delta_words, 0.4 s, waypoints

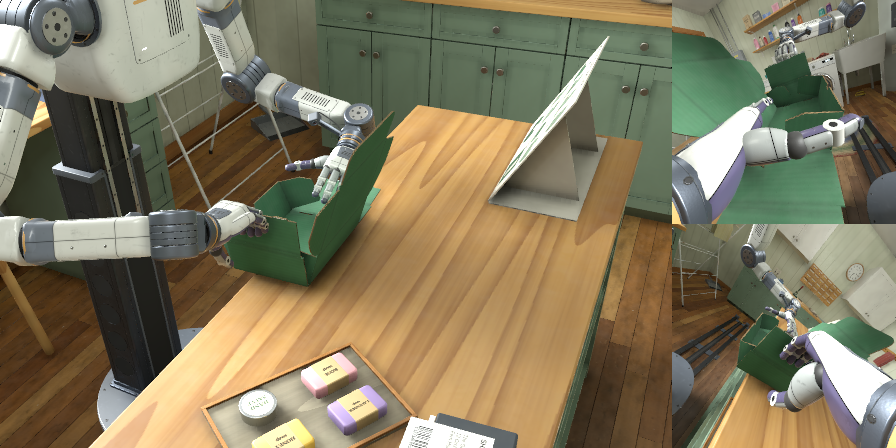R -200 703 1015, 17 92 37, 37 -40 84, 54, tips 15 12 124, 21 81 125, 4 81 126, -12 82 121, -28 84 109. L -60 797 1302, -38 82 -42, 4 47 88, 96, tips 111 -13 73, 27 -143 97, 4 -153 102, -18 -145 97, -46 -122 85. Base. Camera 1624, -2 55 84, 100 3 0

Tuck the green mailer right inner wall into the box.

R right 8 up 6 away 19 tipaway 0t500500499i500500500m500501499r500500500l500500500 L left 12 down 12 near 9 tipaway 1 ccw 7 tipright 3t500500500i500500500m500500500r500500500l515498499 B500500500
